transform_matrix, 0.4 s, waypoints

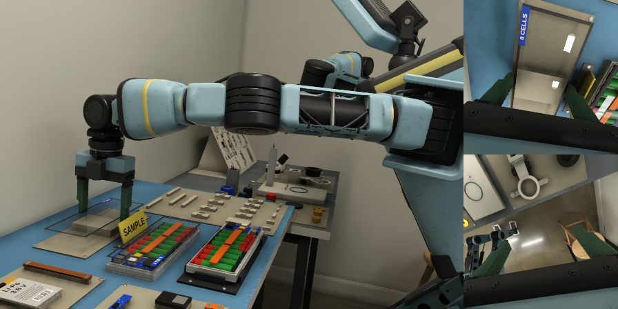R 305 -546 205, 0 0 -100, 0 -100 0, 110. L 649 452 35, 0 0 -100, -99 -14 0, 87. Base. Camera 80 1152 341, 38 -91 -18, -91 -40 9
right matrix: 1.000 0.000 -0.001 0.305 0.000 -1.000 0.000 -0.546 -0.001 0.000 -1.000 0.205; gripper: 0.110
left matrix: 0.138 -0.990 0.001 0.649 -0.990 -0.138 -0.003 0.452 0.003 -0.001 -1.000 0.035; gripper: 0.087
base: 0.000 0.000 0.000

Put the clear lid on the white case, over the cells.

left matrix: 0.139 -0.990 0.003 0.614 -0.990 -0.139 -0.002 0.447 0.003 -0.003 -1.000 0.071; gripper: 0.081
